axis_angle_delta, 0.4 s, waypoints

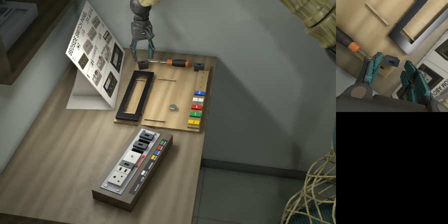R 590 -824 868, 1 1 -100, 100 -10 1, 58. Base. Camera 1052 649 1868, -28 -70 -65, -93 36 0

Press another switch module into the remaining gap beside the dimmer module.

position: -0.1 -0.2 -0.8; rotation: -0.34 0.94 0.01 0.1
base: 0.0 0.0 0.0
